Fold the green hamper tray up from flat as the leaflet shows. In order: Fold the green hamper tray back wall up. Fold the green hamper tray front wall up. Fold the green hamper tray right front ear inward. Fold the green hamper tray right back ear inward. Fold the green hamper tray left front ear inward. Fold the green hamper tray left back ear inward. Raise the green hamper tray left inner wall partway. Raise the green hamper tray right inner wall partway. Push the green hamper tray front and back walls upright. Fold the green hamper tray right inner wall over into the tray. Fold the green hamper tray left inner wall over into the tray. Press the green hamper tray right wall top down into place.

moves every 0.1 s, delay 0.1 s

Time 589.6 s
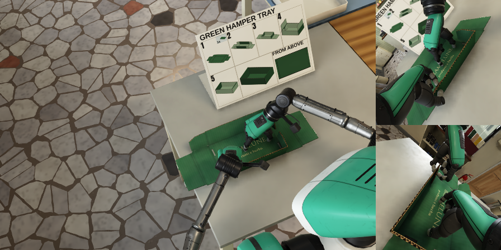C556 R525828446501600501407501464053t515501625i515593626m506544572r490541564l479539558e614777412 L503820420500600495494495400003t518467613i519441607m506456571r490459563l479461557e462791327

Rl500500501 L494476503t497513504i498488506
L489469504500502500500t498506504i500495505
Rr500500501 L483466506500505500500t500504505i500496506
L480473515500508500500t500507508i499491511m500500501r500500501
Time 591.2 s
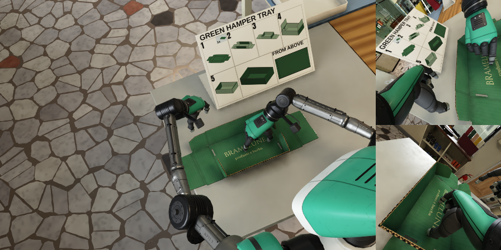C556 R525828446501600501407501464053t515501625i515594626m506544572r490541565l479539559e614777412 L475806464504600503439505421049t515497625i515410625m506456574r490459566l479461560e472767365

L501535497
L509524483
L510513474500497500500
L509506472500493499500
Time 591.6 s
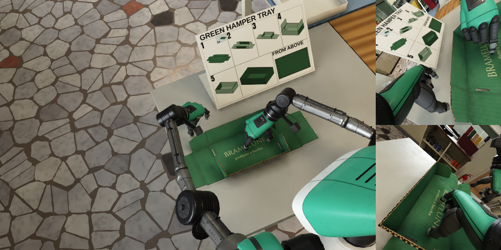C556 R525828446501600501407501464053t515501625i515594626m506544572r490541565l479539559e614777412 L476819462503600504438505422049t515497625i515410625m506456574r490459566l479461560e472775360

L509504475500488499500e479523464
L513503480499485499500
L519502487499484499500
L523502494500483499500t502501499
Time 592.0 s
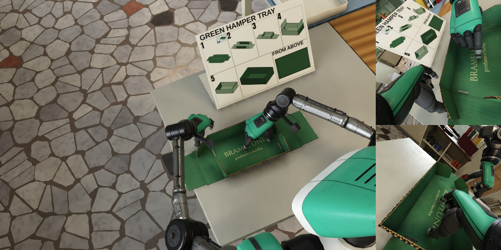C556 R525828446501600501407501464053t515501625i515594626m506544572r490541565l479539559e614777412 L479819452502600505451505413049t514497625i515410625m506456574r490459566l479461560e466781349

L523502501500482499500
L521501507500483499500
L515502508500484500500m500500501
L506504505500485500500
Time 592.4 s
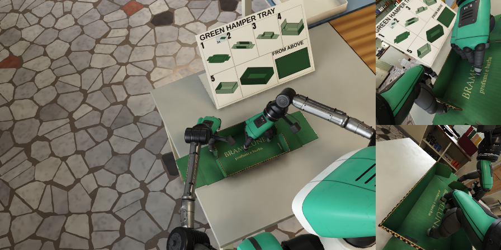C556 R525828446501600501407501464053t515501625i515594626m506544572r490541565l479539559e614777412 L489819452502600505477505403050t514498624i515410625m506456574r490459566l479461560e468786346

L502503504500488500500t502499501m500500501
L500503506500492500500
L501503506500496500500
L500502504500498500500
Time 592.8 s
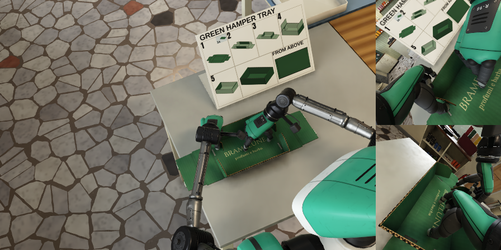C556 R525828446501600501407501464053t515501625i515594626m506544572r490541565l479539559e614777412 L490820454501600505492505400050t516498624i515410625m506456574r490459566l479461560e470787346

Lt501498500
Lt501499500
Lt499500500i500506491
Lt499501500i500512483
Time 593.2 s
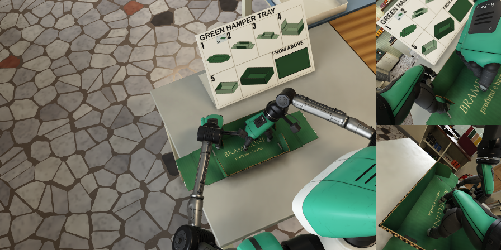C556 R525828446501600501407501464053t515501625i515594626m506544572r490541565l479539559e614777412 L490820454500600505493505400049t516497624i515410625m506456575r490459566l479461560e470787347

Li501510484
Li502509491
Li501510498
Li501511500
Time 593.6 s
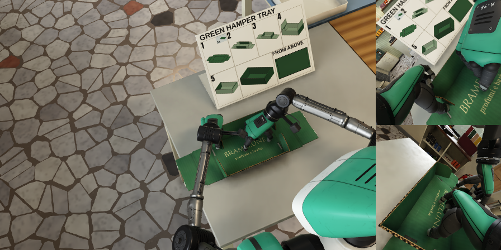C556 R525828446501600501407501464053t515501625i515594626m506544572r490541565l479539559e614777412 L490820454500600505493505400044t515499624i516424608m506456575r490459566l479461560e470787347

Lt501486500i501503498m500500499
L500502501t502467497i502509495m500500497r500500497l500500498
Lt503455491i503516490m500500497l501500497
Lt503467492i503517491m500500498l501500498
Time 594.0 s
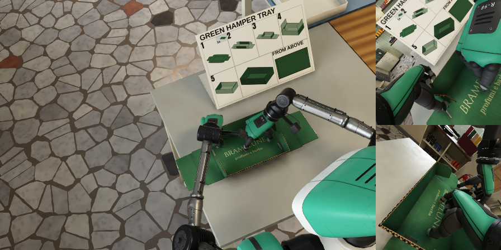C556 R525828446501600501407501464053t515501625i515594626m506544572r490541565l479539559e614777412 L490820454500600505493505400028t515486624i517431607m506456573r490459565l479461559e471787347

L499499501t502499500i501504498m500500501r500500501l501500500
L498494501t499522504i499492504r500500502l500500502
L497484500t498522505i499490504m500500502
L495475497t495515504i499491503m500500502
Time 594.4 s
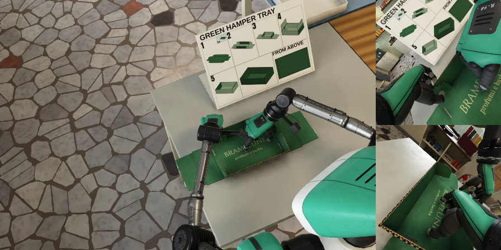C556 R525828446501600501407501464053t515501625i515594626m506544572r490541565l479539559e614777412 L490819454500600505494505400010t517472622i518437604m506457571r490460564l479461558e470787347

L492469492500502500500t499506502i499495500
L489467488499505500500t500503501i500499500
L483475486499509499500t502506500i499493501
L477490484500514499500t500511499i498489508m500500501r500500501l500500501
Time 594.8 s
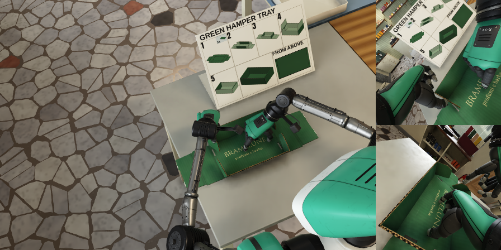C556 R525828446501600501407501464053t515501625i515594626m506544572r490541565l479539559e614777412 L487806450500600506490506401031t514488626i517428607m506457573r490460565l479461559e466784346

L472501483500517499500t500508498i498491506
L470504483501518499500t500501496i499497502
L470503484501517499500t500496492i500504494
L471504484500517499500t500493488i501505494
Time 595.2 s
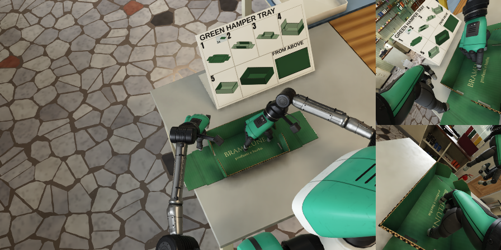C556 R525828446501600501407501464053t515501625i515594626m506544572r490541565l479539559e614777412 L477804443502600507468507406044t515496625i515418613m506457574r490460566l479461560e459782338

L472506483500518499500t501489484i501504496
L473510482501518499500t500490493
L474517479501518499500t500488499i501511497m500500498r500500498l500500498
L476525477501517499500t500499497i500501500m500499500r499500500l500500499
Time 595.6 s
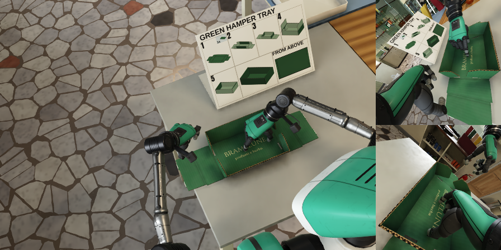C556 R525828446501600501407501464053t515501625i515594626m506544572r490541565l479539559e614777412 L466806434505600508444509418029t516484609i516423607m506457574r490459566l479461560e455780333

L480532481501514499500m500500501r500500501
L485539487500510499500r500500501l500500501
L492532493t500500499i500503500
L497516498i500500501
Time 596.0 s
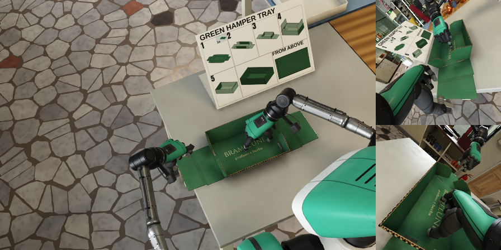C556 R525828446501600501407501464053t515501625i515594626m506544572r490541565l479539559e614777412 L458818426509599509429512431027t516482607i516425607m506457574r490460566l478461559e455782328

hold
Li500498500
L499501501500501500500
hold
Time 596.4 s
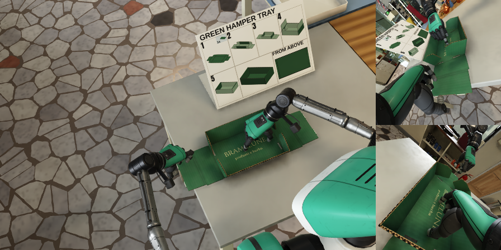C556 R525828446501600501407501464053t515501625i515594626m506544572r490541565l479539559e614777412 L458822425509599508428512432025t516481607i516425607m506457574r490460566l478461560e456783328

L499502501501500499500
L498506498505499494500
R502512500 L497512496509499488500
L499525497512500486500
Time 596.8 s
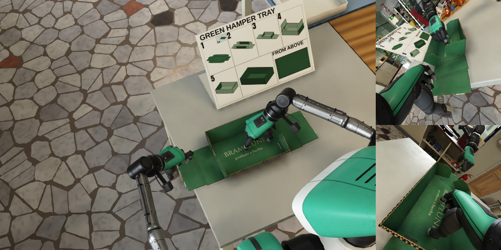C556 R525828446501600501407501464053t515501625i515594626m506544572r490541565l479539559e614777412 L458823424515598514429520433025t516481607i517425607m506457574r490460566l478461560e456784327

L503532500511500487500
L512523505507500492500
L517508508502500498500
L513496506498500502500
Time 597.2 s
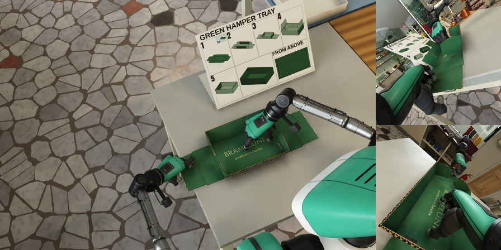C556 R525828446501600501407501464053t515501625i515594626m506544572r490541565l479539559e614777412 L461832425529592527433540437025t516481607i517425607m506457574r490460566l478461560e461791325

L506489503496500505500e492493499
L502483503495500506500
L503481503494500507500
L505479504493500507500
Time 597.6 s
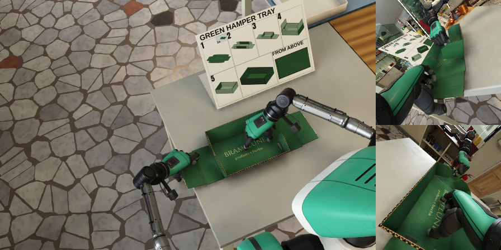C556 R525828446501600501407501464053t515501625i515594626m506544572r490541565l479539559e614777412 L464827426522595521431531435025t516481607i517425607m506457574r490460566l478461560e459789324

L507477505493500506500
L511475506494498506500
L514474508496497505500
L519474510499497501500
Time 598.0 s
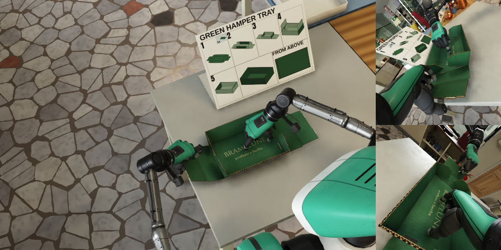C556 R525828446501600501407501464053t515501625i515594626m506544572r490541565l479539559e614777412 L467817428512598512430518431026t516481607i517425607m506457574r490460566l478461560e456784327

L525475511502497497500
L534474514503497496500t501500499
L540476516503496496500
L544483517503496497500
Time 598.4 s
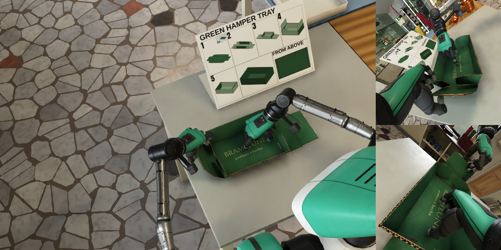C556 R525828446501600501407501464053t514500625i515594626m506544572r490541565l479539559e614777412 L479805433514598515433521428026t516481606i517425607m506457574r490460566l478461560e457784330

L540490516503497497500
L525496511t501500500
hold
hold
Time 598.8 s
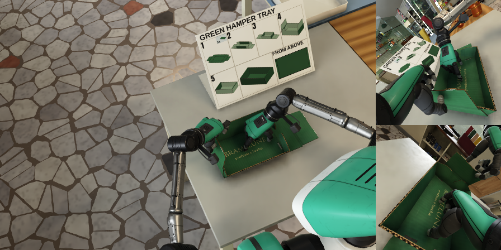C556 R525828446501600501407501464053t515501625i515594626m506544572r490541565l479539559e614777412 L492801438517597519437525427026t517482606i517425607m506457574r490460566l478461560e460786335

hold
hold
hold
L500503501
hold
